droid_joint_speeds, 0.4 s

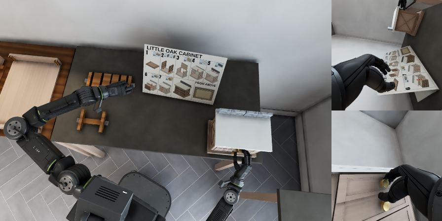R joints -8 28 18 112 108 -13 -29, 528 -341 1035, 82 54 -18, 48 -49 73, 30, tips 13 19 105, 21 63 106, 6 61 106, -8 34 56, -18 33 50. L joints 118 85 -112 124 85 -25 -30, 518 270 1121, 71 0 -71, -36 86 -35, 28, tips 13 -19 104, 20 -59 105, 5 -60 106, -8 -34 55, -18 -33 50. Torso joints 721. Base. Camera 212 -110 2087, 29 16 -94, 50 -87 1

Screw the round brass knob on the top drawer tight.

[-0.07, 0.16, -0.07, 0.29, -0.22, 0.17, 0.08, 0.65, 0.000, 0.000, 0.000, 0.000, -0.004, -0.002, 0.000, 0.000, 0.000, 0.000, 0.000, 0.000, 0.000, 0.000, 0.000, 0.00, 0.01, 0.00, 0.01, 0.02, -0.01, -0.02, 0.65, 0.000, 0.000, 0.000, 0.000, 0.000, 0.000, 0.000, 0.000, 0.000, 0.000, 0.000, 0.000, 0.000, 0.000, 0.000, -0.001, 0.000, 0.000, 0.000]
